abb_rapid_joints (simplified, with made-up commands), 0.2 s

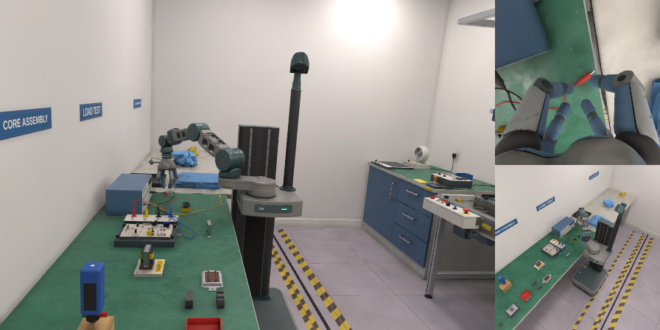R joints 101 38 58 56 -3 71 104, -338 -494 60, 8 5 -100, -50 87 0, 25, tips 0 -22 158, 43 0 157, 0 22 157, -32 0 157. Torso joints 582. Base. Camera 1808 -324 607, -97 14 -18, 13 99 6
MoveAbsJ [100.5,38.4,57.8,56.0,-2.9,71.3,103.8], v10, fine, tool0;
g_MoveTo 25.1;
Set_thumb [0.0,-22.2,157.6];
Set_index [43.0,0.0,157.3];
Set_middle [0.0,21.9,157.1];
Set_ring [-32.2,0.0,157.2];
Set_torso [582.1];
Set_base [0.0,0.0,0.0];

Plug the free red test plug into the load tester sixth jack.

MoveAbsJ [100.3,38.8,59.6,56.1,-3.1,69.4,105.8], v40, fine, tool0;
g_MoveTo 25.3;
Set_thumb [0.0,-21.8,157.7];
Set_index [42.7,0.0,157.8];
Set_middle [0.0,22.0,157.1];
Set_ring [-32.3,0.0,157.1];
